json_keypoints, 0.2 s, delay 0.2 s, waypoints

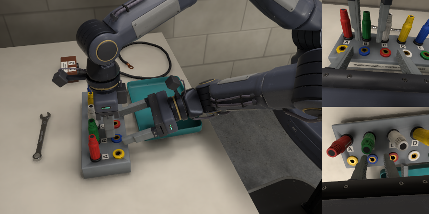R 637 -217 81, 0 0 -100, -22 -98 0, 34. L 596 -225 62, 93 -21 -29, -22 -98 0, 90. Camera 732 289 585, -31 -69 -66, -92 39 2
{"right": {"points": [636.6, -217.3, 200.5, 642.4, -190.9, 80.6, 630.8, -243.2, 80.5]}, "left": {"points": [483.5, -200.3, 96.4, 583.8, -278.7, 61.6, 607.5, -171.3, 61.7]}}

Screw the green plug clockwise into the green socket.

{"right": {"points": [676.0, -215.9, 200.2, 682.4, -189.5, 80.3, 670.4, -241.8, 80.1]}, "left": {"points": [485.4, -200.7, 82.5, 585.6, -279.2, 47.6, 609.4, -171.8, 47.7]}}
